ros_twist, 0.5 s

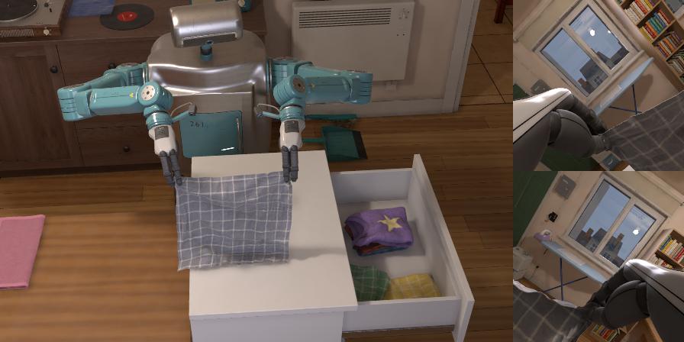R 653 -69 471, 43 17 -89, 90 -1 44, 0, tips 15 39 125, 21 50 126, 4 47 126. L 655 207 470, 44 0 -90, -90 0 -44, 0, tips 15 -39 125, 22 -51 126, 4 -47 126. Base. Camera 1961 87 1600, -76 2 -65, 5 100 -2

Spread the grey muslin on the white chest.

right_twist: {linear: {x: -0.084, y: 0.001, z: -0.060}, angular: {x: 0.00, y: 0.18, z: 0.00}}
right_gripper: {position: 0.000}
right_thumb: {thumb_x: 0.000, thumb_y: 0.000, thumb_z: 0.000}
right_index: {index_x: 0.000, index_y: 0.000, index_z: 0.000}
right_middle: {middle_x: 0.000, middle_y: 0.000, middle_z: 0.000}
left_twist: {linear: {x: -0.084, y: 0.000, z: -0.059}, angular: {x: 0.00, y: 0.18, z: 0.00}}
left_gripper: {position: 0.000}
left_thumb: {thumb_x: 0.000, thumb_y: 0.000, thumb_z: 0.000}
left_index: {index_x: 0.000, index_y: 0.000, index_z: 0.000}
left_middle: {middle_x: 0.000, middle_y: 0.000, middle_z: 0.000}
cmd_vel: {linear: {x: 0.000, y: 0.000}, angular: {z: 0.000}}
